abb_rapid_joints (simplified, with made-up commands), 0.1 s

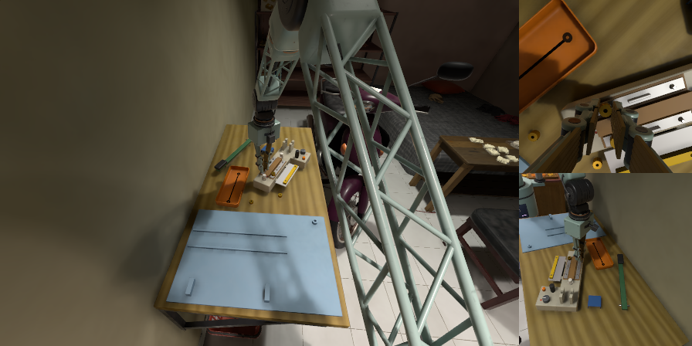R joints -18 47 92 0 41 -21, 837 263 95, 0 0 -100, 63 -78 0, 19. Torso joints 145. Camera 63 217 760, 73 6 -68, 9 -100 0
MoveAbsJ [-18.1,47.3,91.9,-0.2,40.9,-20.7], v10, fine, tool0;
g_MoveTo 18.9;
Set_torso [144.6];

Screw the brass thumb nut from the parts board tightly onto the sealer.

MoveAbsJ [-18.1,47.4,91.9,-0.1,40.9,0.2], v10, fine, tool0;
g_MoveTo 10.6;
